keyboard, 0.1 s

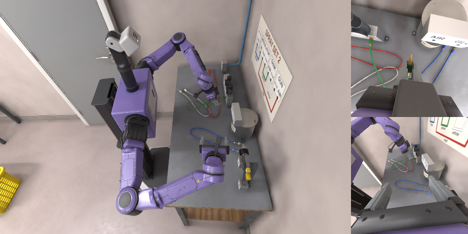R 86 750 451, 15 42 89, 99 -5 -14, 94. L 155 889 808, 40 92 -3, -7 0 -100, 15. Base. Camera 1080, -10 77 63, 99 12 0

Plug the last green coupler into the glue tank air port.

L> d4 f1 s9 x15
